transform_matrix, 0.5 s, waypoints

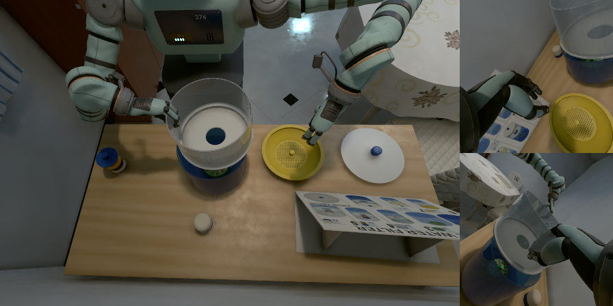R 412 -31 260, 4 34 -94, 11 93 34, 0, tips 13 35 104, 18 45 104, 4 45 105. L 439 324 262, -18 -6 -98, -91 39 15, 25, tips 13 -21 104, 18 -58 105, 4 -58 105. Base. Camera 734 145 783, -41 -4 -91, -2 100 -4
right matrix: -0.994 0.106 0.038 0.412 0.113 0.933 0.341 -0.031 0.001 0.344 -0.939 0.260; gripper: 0.000; thumb: 0.013 0.035 0.104; index: 0.018 0.045 0.104; middle: 0.004 0.045 0.105
left matrix: -0.378 -0.907 -0.183 0.439 -0.917 0.394 -0.057 0.324 0.124 0.146 -0.981 0.262; gripper: 0.025; thumb: 0.013 -0.021 0.104; index: 0.018 -0.058 0.105; middle: 0.004 -0.058 0.105
base: 0.000 0.000 0.000

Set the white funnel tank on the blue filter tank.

right matrix: -0.994 0.095 0.061 0.427 0.113 0.862 0.495 -0.041 -0.006 0.498 -0.867 0.242; thumb: 0.018 0.065 0.085; index: 0.017 0.033 0.098; middle: 0.004 0.030 0.096
left matrix: -0.378 -0.907 -0.183 0.439 -0.918 0.394 -0.056 0.324 0.123 0.147 -0.982 0.262
